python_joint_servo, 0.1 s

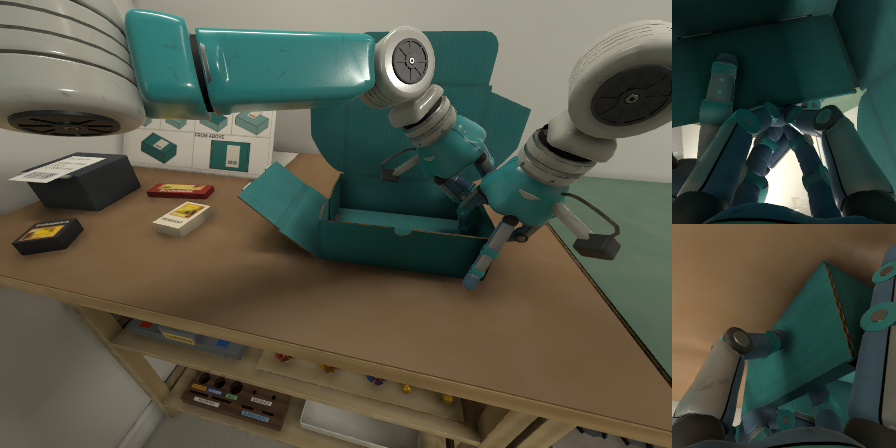R joints 63 40 -72 98 59 -69 -1, 493 -117 36, 28 16 -95, 24 94 23, 4, tips 0 -5 121, 85 0 117, 0 13 121, -83 0 118. L joints 67 12 -61 62 82 -48 -89, 530 -116 84, 14 -69 -71, 78 51 -35, 0, tips 0 5 122, 3 0 122, 0 -6 124, -5 0 124. Torso joints 496. Base. Head 13 34. Camera 158 20 258, 81 18 -56, 22 -98 0
right.servo_j([1.104, 0.700, -1.256, 1.711, 1.032, -1.209, -0.025])
right.gripper.move(0.004)
right.move_thumb(0.000, -0.005, 0.121)
right.move_index(0.085, 0.000, 0.117)
right.move_middle(0.000, 0.013, 0.121)
right.move_ring(-0.083, 0.000, 0.118)
left.servo_j([1.161, 0.210, -1.056, 1.087, 1.439, -0.845, -1.557])
left.gripper.move(0.000)
left.move_thumb(0.000, 0.005, 0.122)
left.move_index(0.003, 0.000, 0.122)
left.move_middle(0.000, -0.006, 0.124)
left.move_ring(-0.005, 0.000, 0.124)
torso.move(0.496)
base.move(0.000, 0.000, 0.000)
head.move(0.220, 0.599)

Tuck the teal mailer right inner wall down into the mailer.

right.servo_j([1.104, 0.685, -1.264, 1.688, 1.038, -1.209, -0.035])
right.gripper.move(0.000)
right.move_thumb(0.000, 0.015, 0.105)
right.move_middle(0.000, -0.017, 0.097)
right.move_ring(-0.078, 0.000, 0.121)
left.servo_j([1.149, 0.216, -1.067, 1.085, 1.434, -0.863, -1.533])
left.move_thumb(0.000, -0.015, 0.107)
left.move_index(-0.025, 0.000, 0.098)
left.move_middle(0.000, 0.025, 0.097)
left.move_ring(0.026, 0.000, 0.096)
torso.move(0.495)
